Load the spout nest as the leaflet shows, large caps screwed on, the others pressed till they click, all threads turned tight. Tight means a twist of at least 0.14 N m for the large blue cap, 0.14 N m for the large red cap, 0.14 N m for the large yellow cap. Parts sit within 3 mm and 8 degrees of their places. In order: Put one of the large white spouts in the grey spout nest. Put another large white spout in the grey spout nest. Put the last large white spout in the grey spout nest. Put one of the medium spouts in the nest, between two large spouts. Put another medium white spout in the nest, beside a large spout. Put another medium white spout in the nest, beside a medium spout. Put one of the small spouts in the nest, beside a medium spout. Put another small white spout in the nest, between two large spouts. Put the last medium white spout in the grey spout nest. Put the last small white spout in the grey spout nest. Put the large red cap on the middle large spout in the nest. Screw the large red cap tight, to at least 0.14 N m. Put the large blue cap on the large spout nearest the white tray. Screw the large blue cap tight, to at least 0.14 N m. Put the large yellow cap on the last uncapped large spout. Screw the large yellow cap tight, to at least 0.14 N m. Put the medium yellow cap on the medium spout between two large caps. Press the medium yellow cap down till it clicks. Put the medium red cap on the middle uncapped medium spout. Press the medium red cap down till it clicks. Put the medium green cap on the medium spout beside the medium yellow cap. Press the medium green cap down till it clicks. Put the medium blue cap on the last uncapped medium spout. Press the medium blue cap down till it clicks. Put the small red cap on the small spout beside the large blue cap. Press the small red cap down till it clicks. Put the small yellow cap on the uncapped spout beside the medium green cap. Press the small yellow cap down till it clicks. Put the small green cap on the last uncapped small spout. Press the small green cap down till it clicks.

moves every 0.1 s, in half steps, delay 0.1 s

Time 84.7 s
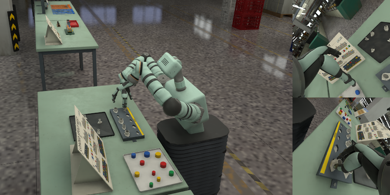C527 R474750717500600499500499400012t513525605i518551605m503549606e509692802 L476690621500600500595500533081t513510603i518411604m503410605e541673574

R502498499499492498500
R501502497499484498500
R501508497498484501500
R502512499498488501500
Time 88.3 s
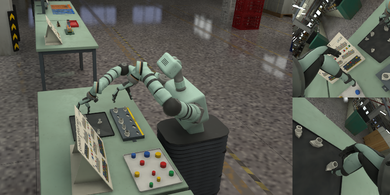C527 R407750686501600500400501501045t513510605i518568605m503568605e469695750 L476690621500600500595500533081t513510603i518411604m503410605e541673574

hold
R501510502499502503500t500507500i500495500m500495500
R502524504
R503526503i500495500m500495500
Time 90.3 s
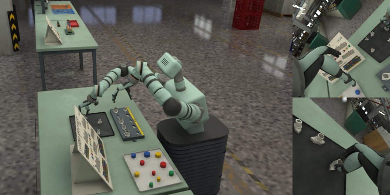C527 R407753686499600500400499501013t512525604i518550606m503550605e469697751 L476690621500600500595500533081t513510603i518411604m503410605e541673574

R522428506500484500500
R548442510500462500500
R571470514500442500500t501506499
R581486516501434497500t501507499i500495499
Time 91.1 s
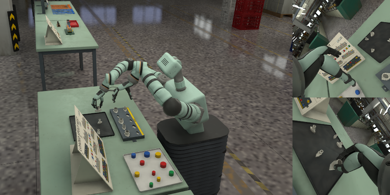C527 R435742691498600499430498428012t513525604i518550606m503550605e480694777 L476690621500600500595500533081t513510603i518411604m503410605e541673574

R584498515501430497500
R582498515501432497500
R582498515499432498500
R582498515501430497500
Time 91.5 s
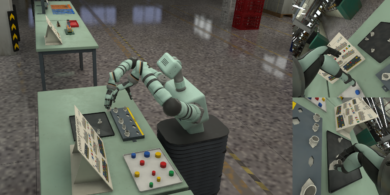C527 R453742694499600499476499403012t513525604i518549605m504550606e486695785 L476690621500600500595500533081t513510603i518411604m503410605e541674574

R582498515501430497500
R584500515500430496500
R582506515501430497500
R574518512501438497500
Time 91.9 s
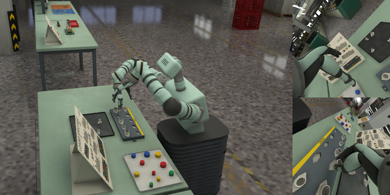C527 R471743698499600499529499404012t513525604i518549605m504550606e488697788 L476690621500600500595500533081t513510603i518411604m503410605e541674574

R563528510501448497500
R540532507501466497500
R519528503501486497500
R507514501t502506499m500499499
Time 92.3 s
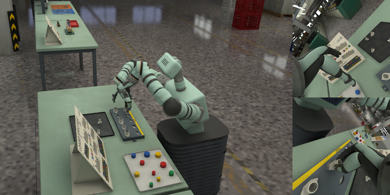C527 R480749699500600499553499415012t513525604i518549605m504550606e486700787 L476690621500600500595500533081t513510603i518411604m503410605e541674574

Rt502505499i500495498
hold
R502498499t501506499i499496499
R502498499500498500500i499496499
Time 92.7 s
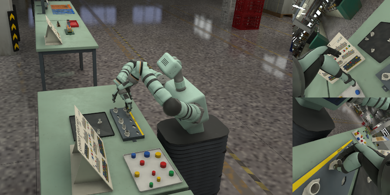C527 R480750699501600500553499415013t514524604i518549605m504550605e486700787 L476690621500600500595500533081t513510603i518411604m503410605e541674574

R501500497501496497500
R502504495500494496500
R504510494501494497500e488502488
R503514497
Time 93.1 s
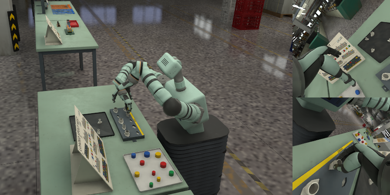C527 R480752698503600500556498417013t514524605i518550606m504550605e484701785 L476690621500600500595500533081t513510603i518411604m503410605e541673574

R502512499
R503510501
R502504499
R502500499
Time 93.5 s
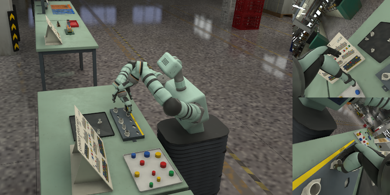C527 R480754698503600500556499417013t514524605i518550606m504550605e484701785 L476690621500600500595500533081t513510603i518411604m503410605e541673574

hold
Rt500506498i500494498
Rt500505499i500495499m499500500
Rt500502500i500499500m499500500
Rt500499500i500501500m500501500
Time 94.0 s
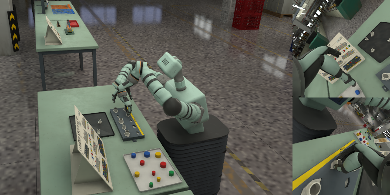C527 R480754698503600500556499417014t513524605i518550606m503550605e484702785 L476690621500600500595500533081t513510603i518411604m503410605e541673574

Rt500499500i500502500m501502500
R502494499t500498500i500502500m501502500
R502484499t500497500i500503500m500503500
R499474498500502500500t500495500i499507500m500507500
R483462490500512500500t500490500i499512500m500512501
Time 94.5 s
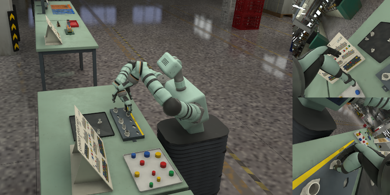C527 R480752698503600500555499417021t513520605i518554606m504554605e484701785 L476690621500600500595500533081t513510603i518411604m503410605e541673574

R463454479500528500500t500493500i500511500
R438466465499544503500m500507500
R419484456499556503500
R410492451499562503500
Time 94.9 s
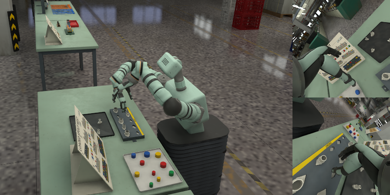C527 R467745691503600500527499404038t513514605i518565606m504564605e482699781 L476690621500600500595500533081t513510603i518411604m503410605e541673574

R407496450500564504500
R408498452500566504500e474490453
R410500451500564504500e473486446
R421508457500556504500
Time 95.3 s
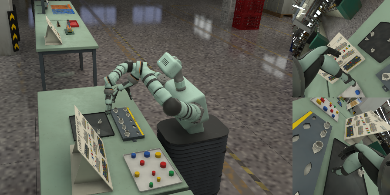C527 R445746680502600500479500402039t513513605i518565606m504565605e476697771 L476690621500600500595500533081t513510603i518411604m503410605e541673574

R436516466500546504500
R461520479500528504500
R485520491502512504500
R497510497
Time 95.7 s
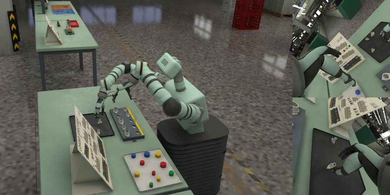C527 R435750675500600500457500410039t513513605i518565606m504565605e473697764 L476690621500600500595500533081t513510603i518411604m503410605e541674574

R502502499499502503500
hold
R503498501500500500500
hold
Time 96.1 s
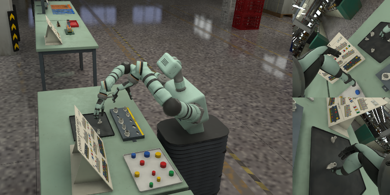C527 R435751675499600500456499410039t513513605i518565606m504565605e473698764 L476690621500600500595500533081t513510603i518411604m503410605e541674574

hold
R503510501t500504500i500496500m500497500
R503522501t500506500i500493500m500495500
R503524501t500506500
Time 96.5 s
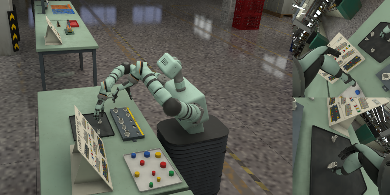C527 R435753675500600500456500410033t513516605i518562606m504562605e472699764 L476690621500600500595500533081t513510603i518411604m503410605e541674574

R503522501t500505500i500493500m500495500
R503512501t500505500i500493500m500495500
Rt499505500i500493500m500495500
Rt499505500i500493500m500495500
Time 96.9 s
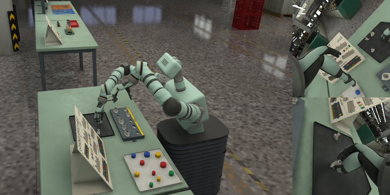C527 R435757675500600500456500410020t513522605i518553606m504556605e472701764 L476690621500600500595500533081t513510603i518411604m503410605e541674574

Rt500505500i500493500m500495500
Rt500505500i500493499m500495500
Rt500506500i500492499m500495500
Rt500506500m500495500
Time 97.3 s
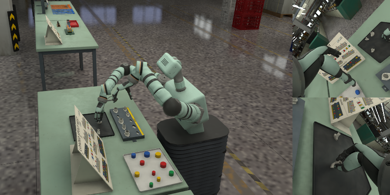C527 R435757675500600500456500410009t513527605i518546606m504551605e472701764 L476690621500600500595500533081t513510603i518411604m503410605e541674574

Rt500506500m500495500
Rt500504498i499498499m500499499
Rt500506497i499497498m500498498
Ri499498499
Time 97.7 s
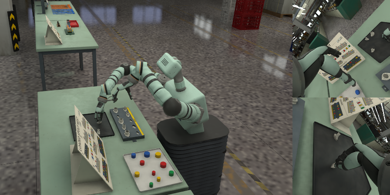C527 R435757675500600500456500410003t513530605i518542605m504550606e472701764 L476690621500600500595500533081t513510603i518411604m503410605e541674574

R502496499t500507498i500497499m500495498
R502486499t500504499i500498500m500496499
R503470501
R507446501500498500500
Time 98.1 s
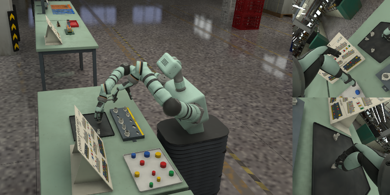C527 R435754675500600500456500410001t513531604i518541605m503549606e472699765 L476690621500600500595500533081t513510603i518411604m503410605e541674574

R518430501500490500500
R550444505500466500500
R580466510500446500500e510494518
R593484511500436500500t499505499i500498499
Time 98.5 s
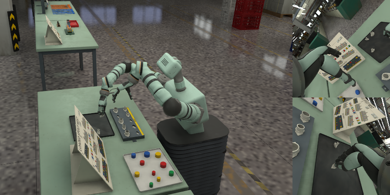C527 R445743676499600500479499402001t513531604i518540605m503549606e475696768 L476690621500600500595500533081t513510603i518411604m503410605e541673574

R596494512502434499500m500496498
R598498511501434497500t499506498i500498499
R596498512501434497500
R596502512501434497500t500506498
